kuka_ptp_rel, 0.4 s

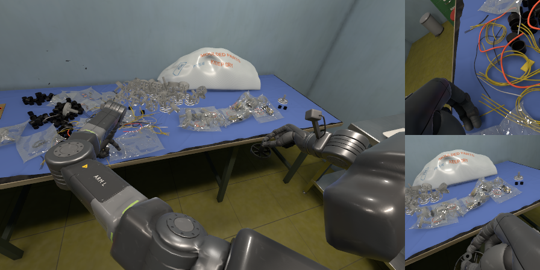R joints 93 17 -68 108 -127 68 -79, 491 141 239, -6 70 -71, 100 9 0, 3, tips 15 34 124, 16 59 125, 6 45 64, -10 43 57, -22 41 52. L joints 63 82 -61 57 67 -100 129, 310 745 9, 12 -5 -99, 91 -40 13, 36, tips 11 8 123, 20 -41 116, 5 -45 116, -9 -31 73, -21 -38 54. Torso joints 173. Camera -17 167 633, 70 28 -65, 44 -89 9

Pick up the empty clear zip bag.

R: GRIP(0.0)
L: PTP_REL {A1 0.06, A2 0.01, A3 0.06, A4 0.04, A5 -0.06, A6 -0.11, A7 -0.01}
L: GRIP(27.7)
L: SET_thumb({thumb_x 0.5, thumb_y -1.4, thumb_z 0.0})
